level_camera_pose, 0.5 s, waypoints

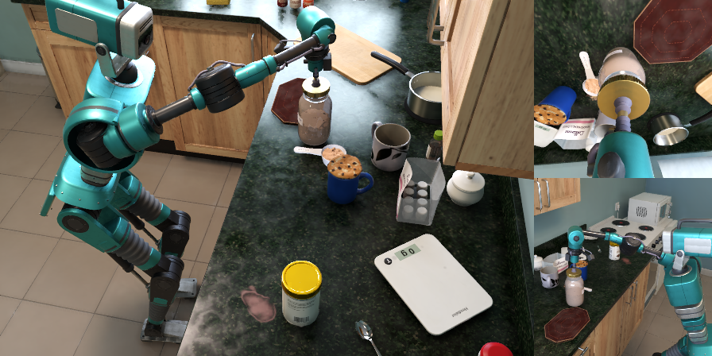R 109 827 1144, 7 100 3, 3 -3 100, 0. Camera 1012, -2 72 70, 100 3 0
R527707536507600503503497600000

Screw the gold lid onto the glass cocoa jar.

R528714536507600503503497600000
